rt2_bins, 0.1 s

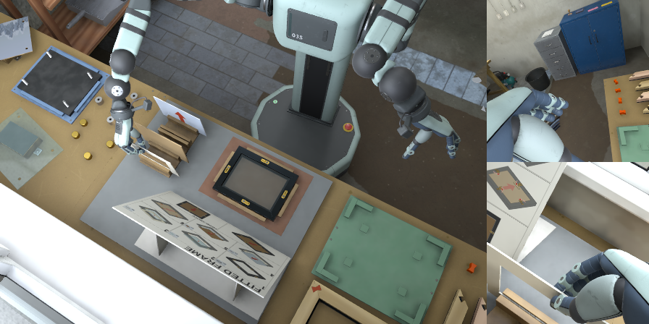R 604 -341 135, -6 40 -91, 99 -10 -11, 0, tips 12 34 104, 19 44 104, 4 44 106, -8 34 52. L 439 385 384, 38 18 -91, 43 -90 0, 81, tips 13 10 103, 18 -89 104, 3 -89 105, -11 -90 102. Base. Camera 934 213 1265, -33 -21 -92, -41 91 -6

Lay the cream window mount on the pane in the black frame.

0 128 128 131 128 128 128 255 128 128 128 128 128 128 128 128 128 128 128 128 128 128 128 128 128 128 0 128 128 128 128 128 128 128 128 128 128 128 128 128 128 128
